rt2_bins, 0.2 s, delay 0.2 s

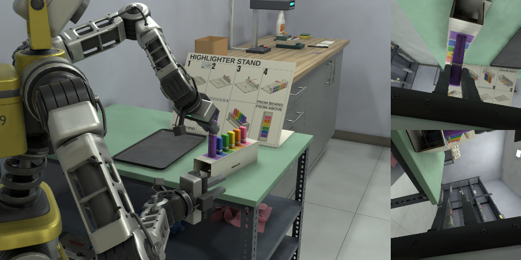R 423 -106 917, 92 39 0, 0 -1 100, 22. L 477 59 1006, 63 32 -71, -43 90 2, 21. Base. Camera -81 -1064 1434, 39 86 -33, 91 -41 1

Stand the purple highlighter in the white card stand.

0 128 128 128 128 128 128 204 128 129 116 128 128 128 255 128 128 128
